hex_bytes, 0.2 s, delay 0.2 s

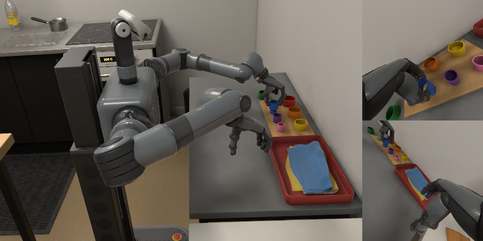R 163 650 907, -1 100 0, 95 1 32, 79, tips 16 -1 124, 28 95 125, 6 95 124, -17 95 121. L 362 762 1392, -1 100 0, -99 -1 -13, 33, tips 17 -22 123, 26 -71 124, 6 -70 124, -13 -42 56. Base. Camera 829, -3 51 86, 100 7 0

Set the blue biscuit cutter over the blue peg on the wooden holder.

8008008008008008002C08008008008008008008008008008008008008057F3830800800800CF98008008008008008008008137FC800800800800800800
